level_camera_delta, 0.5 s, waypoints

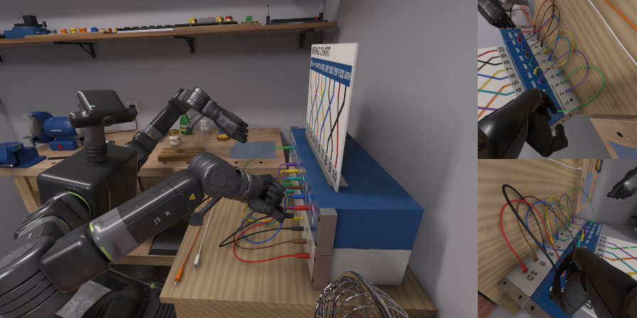R 92 359 470, 80 58 -19, 6 24 97, 1, tips 18 35 106, 18 57 108, 7 46 63, -11 43 55, -22 42 50. L 4 318 924, 61 56 56, -48 -31 82, 12, tips 18 -27 107, 17 -66 108, 7 -44 74, -10 -40 66, -22 -39 60. Base. Camera 513, -2 41 91, 100 4 0

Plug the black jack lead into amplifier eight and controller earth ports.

R519511499509500499499t500507496i501492496m500500500r500500500l500500500 L500499501500500500500t500500500i500500500m500500500r500500500l500500500 B500500500
